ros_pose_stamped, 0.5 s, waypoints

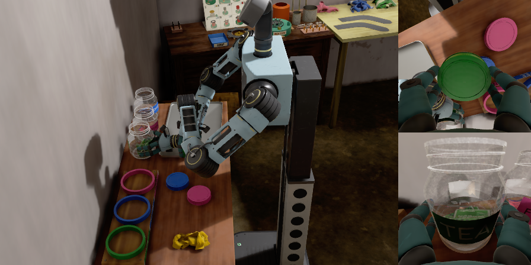R 565 -142 57, 97 -17 -18, -17 -99 0, 108, tips 19 -61 131, 19 64 131, -19 62 131, -19 -59 132. L 342 19 150, 0 -1 -100, 37 93 0, 83, tips 19 48 131, 19 -51 132, -19 -50 131, -19 50 131. Base. Camera 204 1459 1272, 6 -81 -59, -100 -3 -6
right_pose: {position: {x: 0.5655, y: -0.1417, z: 0.0568}, orientation: {x: 0.765, y: -0.064, z: 0.639, w: 0.055}}
right_gripper: {position: 0.1082}
right_thumb: {thumb_x: 0.0186, thumb_y: -0.0605, thumb_z: 0.1309}
right_index: {index_x: 0.0186, index_y: 0.0639, index_z: 0.1309}
right_middle: {middle_x: -0.0186, middle_y: 0.0619, middle_z: 0.1314}
right_ring: {ring_x: -0.0186, ring_y: -0.0594, ring_z: 0.1317}
left_pose: {position: {x: 0.3425, y: 0.0192, z: 0.1502}, orientation: {x: 0.190, y: 0.982, z: -0.003, w: 0.000}}
left_gripper: {position: 0.0829}
left_thumb: {thumb_x: 0.0190, thumb_y: 0.0484, thumb_z: 0.1311}
left_index: {index_x: 0.0186, index_y: -0.0508, index_z: 0.1317}
left_middle: {middle_x: -0.0186, middle_y: -0.0502, middle_z: 0.1313}
left_ring: {ring_x: -0.0186, ring_y: 0.0505, ring_z: 0.1313}
base: {forward: 0.0000, left: 0.0000, turn_left: 0.000}

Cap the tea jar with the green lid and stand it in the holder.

right_pose: {position: {x: 0.5128, y: -0.1296, z: 0.0890}, orientation: {x: 0.764, y: -0.054, z: 0.641, w: 0.049}}
right_gripper: {position: 0.0938}
right_thumb: {thumb_x: 0.0186, thumb_y: -0.0347, thumb_z: 0.1336}
right_index: {index_x: 0.0186, index_y: 0.0271, index_z: 0.1348}
right_middle: {middle_x: -0.0186, middle_y: 0.0220, middle_z: 0.1337}
right_ring: {ring_x: -0.0186, ring_y: -0.0220, ring_z: 0.1331}
left_pose: {position: {x: 0.4209, y: -0.0006, z: 0.2333}, orientation: {x: 0.113, y: 0.994, z: -0.002, w: -0.002}}
left_gripper: {position: 0.0679}
left_thumb: {thumb_x: 0.0183, thumb_y: 0.0264, thumb_z: 0.1301}
left_index: {index_x: 0.0186, index_y: -0.0151, index_z: 0.1285}
left_middle: {middle_x: -0.0186, middle_y: -0.0132, middle_z: 0.1278}
left_ring: {ring_x: -0.0186, ring_y: 0.0136, ring_z: 0.1282}
base: {forward: 0.0001, left: 0.0000, turn_left: 0.000}
